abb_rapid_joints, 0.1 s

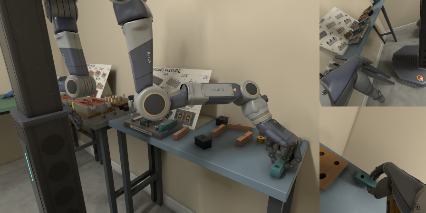R joints 57 13 -26 74 -30 -66 67, 371 -537 850, 0 -4 -100, -1 -100 4, 18, tips 15 31 124, 23 64 125, 7 64 125, -10 42 56, -22 42 51. L joints 78 -13 30 93 24 -115 -151, 53 320 837, 0 0 -100, -70 71 0, 96, tips 15 12 123, 21 -106 124, 4 -106 125, -13 -107 122, -28 -104 102. Torso joints 734. Base. Camera -251 -640 1203, 68 67 -30, 69 -72 -4
T_ROB_R: MoveAbsJ [56.8,12.9,-25.8,73.5,-30.5,-66.5,67.5], vmax, fine, tool0;
T_ROB_R: g_MoveTo 18.4;
T_ROB_R: Set_thumb [15.1,30.7,124.1];
T_ROB_R: Set_index [23.4,64.0,125.2];
T_ROB_R: Set_middle [6.6,64.2,124.8];
T_ROB_R: Set_ring [-10.3,41.7,56.4];
T_ROB_R: Set_little [-21.7,41.8,51.4];
T_ROB_L: MoveAbsJ [77.9,-12.8,29.7,93.1,23.8,-115.0,-150.8], vmax, fine, tool0;
T_ROB_L: g_MoveTo 96.0;
T_ROB_L: Set_thumb [15.1,12.0,123.1];
T_ROB_L: Set_index [21.1,-105.7,124.2];
T_ROB_L: Set_middle [4.0,-106.2,125.3];
T_ROB_L: Set_ring [-12.5,-106.9,121.5];
T_ROB_L: Set_little [-28.1,-104.4,102.2];
Set_torso [734.5];
Set_base [0.0,0.0,0.0];

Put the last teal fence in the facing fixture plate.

T_ROB_R: MoveAbsJ [56.9,12.9,-25.3,77.8,-29.5,-69.8,64.4], vmax, fine, tool0;
T_ROB_R: g_MoveTo 3.9;
T_ROB_R: Set_thumb [18.0,56.2,114.9];
T_ROB_R: Set_index [21.6,50.8,121.0];
T_ROB_R: Set_middle [6.1,52.9,119.9];
T_ROB_R: Set_ring [-10.2,43.6,55.4];
T_ROB_R: Set_little [-21.1,41.0,52.0];
T_ROB_L: MoveAbsJ [77.9,-12.6,29.8,92.9,23.7,-115.0,-150.9], vmax, fine, tool0;
